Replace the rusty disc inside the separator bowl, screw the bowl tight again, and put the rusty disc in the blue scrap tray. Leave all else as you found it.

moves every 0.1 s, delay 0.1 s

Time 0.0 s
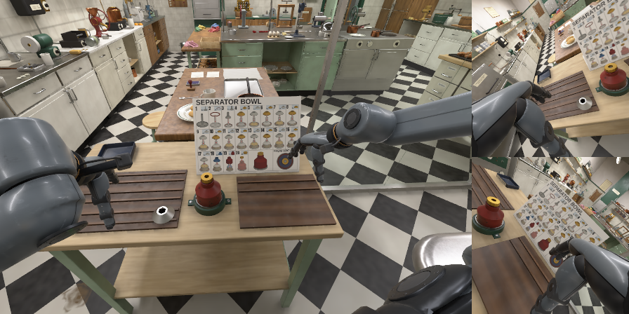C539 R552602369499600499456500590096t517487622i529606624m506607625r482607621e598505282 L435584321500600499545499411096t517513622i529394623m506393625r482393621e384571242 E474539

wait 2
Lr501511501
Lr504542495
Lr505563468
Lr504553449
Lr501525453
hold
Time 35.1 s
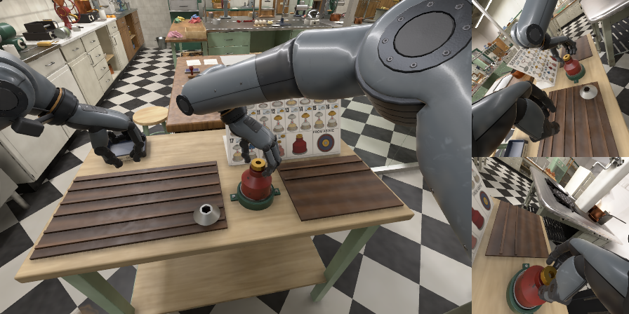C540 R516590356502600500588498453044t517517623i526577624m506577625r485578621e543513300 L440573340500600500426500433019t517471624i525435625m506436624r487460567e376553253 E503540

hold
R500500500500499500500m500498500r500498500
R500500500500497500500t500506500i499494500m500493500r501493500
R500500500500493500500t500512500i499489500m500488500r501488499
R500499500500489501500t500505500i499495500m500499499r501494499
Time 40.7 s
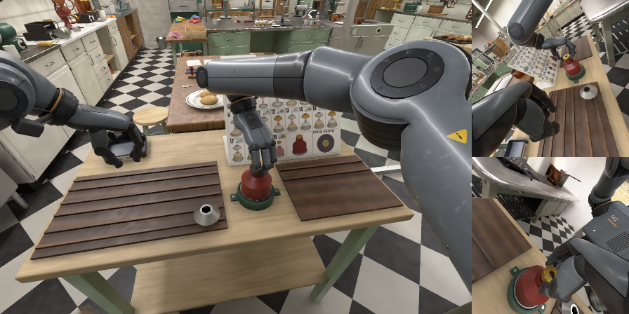C540 R516590356501600499542499409033t517523623i526572625m506575625r486566621e547524306 L440573340500600500426500433019t517471624i525435625m506436624r487460567e376554253 E503540

R502500500501545500500i501507500m500503500e533508505
R503500499501549500500t500495500i500504500m500500499e548509503
R503500498500551500500i500500501e559511498
R503500498500552500500i500498500e564515493
R502499499501551501500
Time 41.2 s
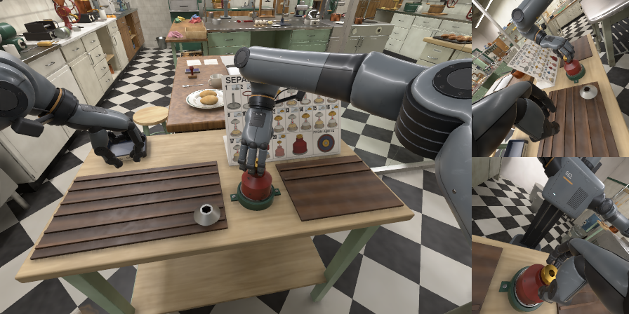C540 R516590355502600500462501408045t517516623i526578625m506577624r485577621e567528307 L440573340500600500426500433019t517471624i525435625m506436624r487460567e376554253 E503540

R501499499501551501500e555501479
R500499498501551501500
R500499498501551501500
R499499498501552500500e530474470
R498500498501549500500
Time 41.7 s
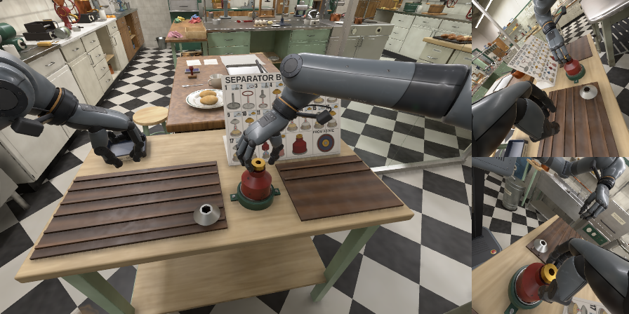C540 R517590355502600499402502480044t517516623i526577625m506577624r485577621e594527296 L440573340500600500426500433019t517471624i525435625m506436624r487460567e376554253 E503540

R498500498501544501500e506464475
R498500498502540501500
R499499499502533500500e483459482
R499500499501527500500
R499500499501524500500e466460487
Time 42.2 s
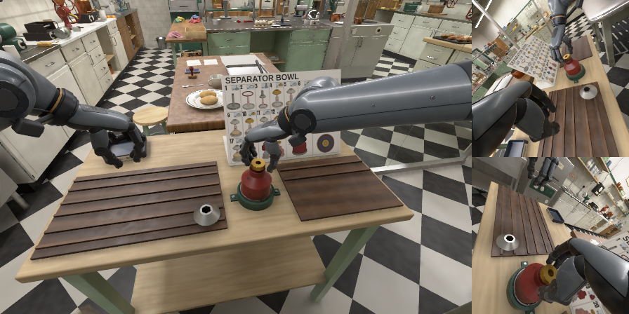C540 R516590355501600499417502556044t517516623i526577625m506577624r485577621e595507284 L440573340500600500426500433019t517471624i525435625m506436624r487460567e376554253 E503540

R500500499501525500500e468466488
R500500499500526500500e487487494
R500501499500527500500e505506503
R501500501501528500500e512514508
R500499502501532500500e507515512
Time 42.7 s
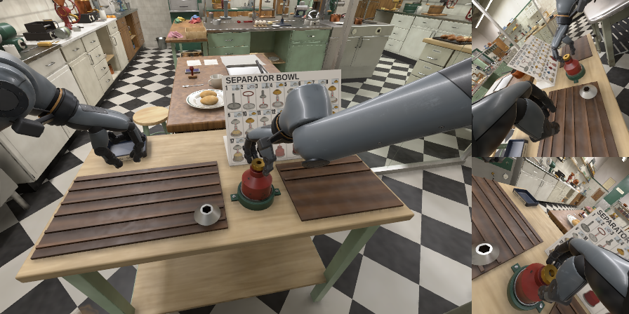C540 R516590354502600499453502588044t517516623i526577625m506577624r485577621e586497281 L440573340500600500426500433019t517471624i525435625m506436624r487460567e376554253 E503540

R498499501501541500500
R497500500500548500500
R496499501501550500500e456493514
R498500501501551499500e451495514
R499500501500551499500
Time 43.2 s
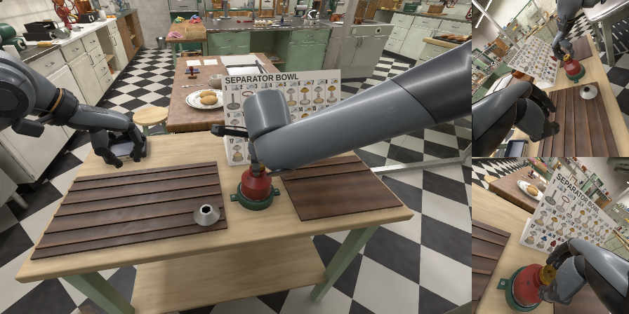C540 R515590355501600500530500595044t517516623i526577625m506577624r485577621e577498288 L440573340500600500426500433019t517471624i525435625m506436624r487460567e376554253 E503540

R499500501500551500500e454506515
R500501501500551500500
R500501500499551499500e460516513
R499501500499551499500e461518511
R499500500500549500500
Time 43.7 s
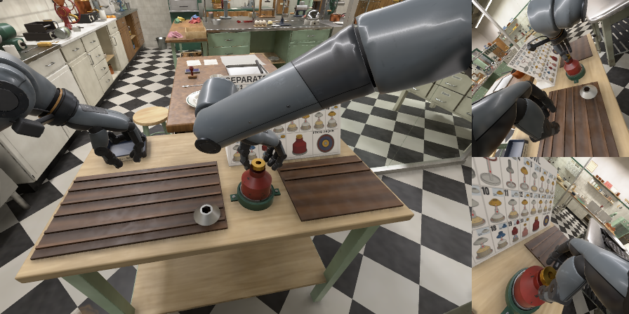C540 R515590356501600500596499530044t517516623i526577625m506577624r485577621e554503295 L440573340500600500426500433019t517471624i525435625m506436624r487460567e376554253 E503540

R500500500500543500500
R501501500499535500500
R501501500499525500500
R500500500500516500500e493508503
R499500500500507500500
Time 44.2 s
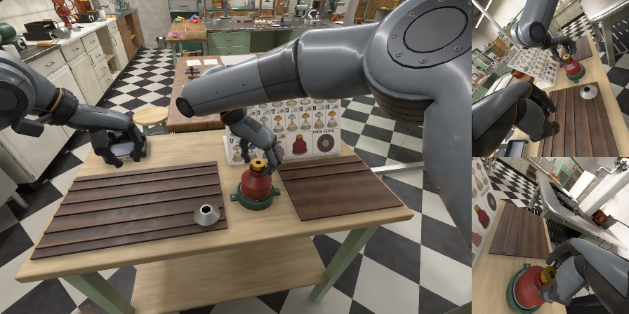C540 R515590356501600499591498458044t517516623i526577625m506577624r485577621e544513300 L440573340500600500426500433019t517471624i525435625m506436624r487460567e376554253 E503540

hold
hold
hold
hold
R500499500500499500500t500501500i500499500m500499500r500498500
R500499500500498500500t500507500i499493500m500493500r501492500
